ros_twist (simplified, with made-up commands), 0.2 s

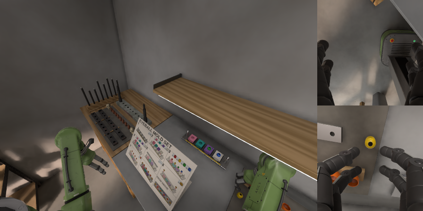R 356 -417 76, 0 0 -100, 51 86 0, 31, tips 18 -23 147, 18 24 147, -18 23 147, -18 -23 147. L 369 380 137, 0 0 -100, 0 -100 0, 126, tips 18 74 147, 18 -74 147, -18 -74 147, -18 74 147. Base. Camera 119 6 751, 80 6 -59, 7 -100 0

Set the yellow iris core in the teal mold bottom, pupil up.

right_twist: {linear: {x: -0.001, y: 0.004, z: -0.037}, angular: {x: 0.00, y: 0.00, z: 0.00}}
right_gripper: {position: 0.031}
right_thumb: {thumb_x: 0.000, thumb_y: 0.000, thumb_z: 0.000}
right_index: {index_x: 0.000, index_y: 0.000, index_z: 0.000}
right_middle: {middle_x: 0.000, middle_y: 0.000, middle_z: 0.000}
right_ring: {ring_x: 0.000, ring_y: 0.000, ring_z: 0.000}
left_twist: {linear: {x: 0.000, y: 0.000, z: 0.000}, angular: {x: 0.00, y: 0.00, z: 0.00}}
left_gripper: {position: 0.126}
left_thumb: {thumb_x: 0.000, thumb_y: 0.000, thumb_z: 0.000}
left_index: {index_x: 0.000, index_y: 0.000, index_z: 0.000}
left_middle: {middle_x: 0.000, middle_y: 0.000, middle_z: 0.000}
left_ring: {ring_x: 0.000, ring_y: 0.000, ring_z: 0.000}
cmd_vel: {linear: {x: 0.000, y: 0.000}, angular: {z: 0.00}}
